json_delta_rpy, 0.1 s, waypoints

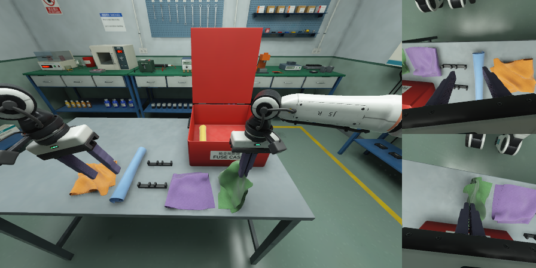R 461 -148 924, -1 3 -100, -1 100 3, 3. L 433 310 966, 13 -20 -97, -8 97 -22, 70. Base. Head 0 36. Camera 158 0 1316, 81 0 -59, 0 -100 0

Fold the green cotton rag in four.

{"right": {"position": {"x": 0.7, "y": 2.0, "z": 23.7}, "rotation": {"roll": 0.1, "pitch": 0.0, "yaw": 0.0}, "grip": 0.00}, "left": {"position": {"x": -0.4, "y": -0.1, "z": 0.3}, "rotation": {"roll": 0.0, "pitch": -0.2, "yaw": 0.5}}, "base": {"forward": -0.4, "left": 0.0, "turn_left": 0.0}, "head": {"pan": 0.0, "tilt": 0.1}}
